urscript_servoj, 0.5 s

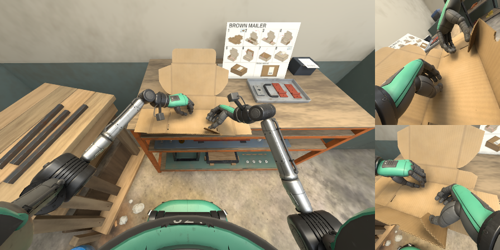R joints 12 19 -9 114 40 -74 36, 480 -102 45, -11 62 -78, 99 -2 -16, 45, tips 15 16 124, 21 77 125, 4 77 125, -12 77 122, -27 79 109. L joints 41 22 -38 81 77 -53 -51, 559 0 20, 14 -32 -94, -33 88 -35, 10, tips 15 -36 122, 21 -61 125, 4 -61 125, -13 -62 122, -27 -63 109. Torso joints 233. Base. Head 0 46. Camera 136 0 495, 59 0 -81, 0 -100 0
servoj([0.2106, 0.3395, -0.1581, 1.9955, 0.7063, -1.2891, 0.6244]) # right
rq_move(134) # right
set_thumb([0.015, 0.016, 0.124]) # right
set_index([0.021, 0.077, 0.125]) # right
set_middle([0.004, 0.077, 0.125]) # right
set_ring([-0.012, 0.077, 0.122]) # right
set_little([-0.027, 0.079, 0.109]) # right
servoj([0.7225, 0.3832, -0.6705, 1.4100, 1.3372, -0.9227, -0.8869]) # left
rq_move(229) # left
set_thumb([0.015, -0.036, 0.122]) # left
set_index([0.021, -0.061, 0.125]) # left
set_middle([0.004, -0.061, 0.125]) # left
set_ring([-0.013, -0.062, 0.122]) # left
set_little([-0.027, -0.063, 0.109]) # left
set_torso([0.233])
set_base([0.000, 0.000, 0.0000])
set_head([-0.0004, 0.8033])

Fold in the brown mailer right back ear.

servoj([0.2224, 0.5258, 0.0175, 1.9269, 0.8383, -1.2949, 0.4450]) # right
rq_move(135) # right
set_thumb([0.014, 0.016, 0.124]) # right
set_index([0.021, 0.076, 0.125]) # right
set_middle([0.004, 0.076, 0.125]) # right
set_ring([-0.012, 0.076, 0.122]) # right
servoj([0.7097, 0.3773, -0.6743, 1.3821, 1.3429, -0.9179, -0.9110]) # left
rq_move(156) # left
set_thumb([0.018, -0.010, 0.126]) # left
set_middle([0.004, -0.060, 0.125]) # left
set_little([-0.028, -0.063, 0.109]) # left
set_torso([0.232])
set_base([0.000, 0.000, 0.0002])
set_head([0.0023, 0.8036])
